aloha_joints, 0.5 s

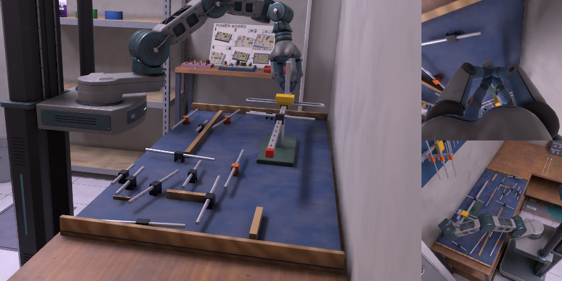R joints -40 2 49 56 64 66 39, 641 264 148, 18 -32 -93, 44 -82 37, 1, tips 0 -11 155, 11 0 157, 0 9 154, -8 0 156. Torso joints 583. Base. Camera 696 -1387 445, -18 94 -29, 98 20 3
[-0.703, 0.027, 0.856, 0.973, 1.113, 1.152, 0.689, 0.00, 0.000, -0.011, 0.155, 0.011, 0.000, 0.157, 0.000, 0.009, 0.154, -0.008, 0.000, 0.156, 0.583, 0.000, 0.000, 0.000]

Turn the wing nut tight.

[-0.709, 0.043, 0.847, 0.989, 1.082, 1.149, 0.722, 0.05, 0.000, -0.015, 0.155, 0.015, 0.000, 0.157, 0.000, 0.014, 0.154, -0.013, 0.000, 0.156, 0.583, 0.000, 0.000, 0.000]
